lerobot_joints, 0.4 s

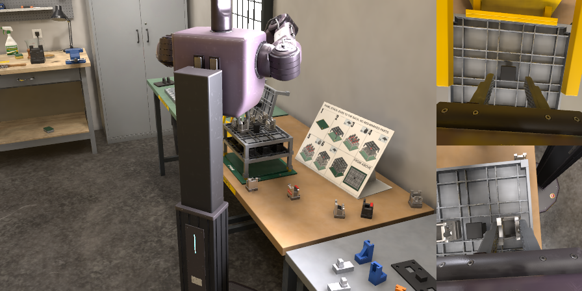R joints 105 -19 -122 81 -71 36 135, 348 59 227, -25 -29 -93, -76 65 0, 33. L joints 74 41 -118 58 11 19 88, 725 220 185, 66 -57 -49, 65 76 0, 50. Torso joints 925. Base. Camera -1256 -723 906, 79 45 -41, 49 -87 -2
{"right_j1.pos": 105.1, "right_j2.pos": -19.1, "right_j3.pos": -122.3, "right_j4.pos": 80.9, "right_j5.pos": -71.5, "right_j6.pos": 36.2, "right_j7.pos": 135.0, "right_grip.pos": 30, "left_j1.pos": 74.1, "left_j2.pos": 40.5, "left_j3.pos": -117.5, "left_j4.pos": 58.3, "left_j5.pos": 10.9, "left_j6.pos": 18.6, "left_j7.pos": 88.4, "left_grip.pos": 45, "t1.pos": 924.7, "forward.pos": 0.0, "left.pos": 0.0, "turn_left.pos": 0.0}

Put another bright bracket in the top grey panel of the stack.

{"right_j1.pos": 102.8, "right_j2.pos": -19.8, "right_j3.pos": -123.8, "right_j4.pos": 79.6, "right_j5.pos": -70.6, "right_j6.pos": 34.9, "right_j7.pos": 134.9, "right_grip.pos": 20, "left_j1.pos": 74.1, "left_j2.pos": 40.5, "left_j3.pos": -117.5, "left_j4.pos": 58.3, "left_j5.pos": 10.9, "left_j6.pos": 18.6, "left_j7.pos": 88.4, "left_grip.pos": 45, "t1.pos": 924.8, "forward.pos": 0.0, "left.pos": 0.1, "turn_left.pos": 0.0}
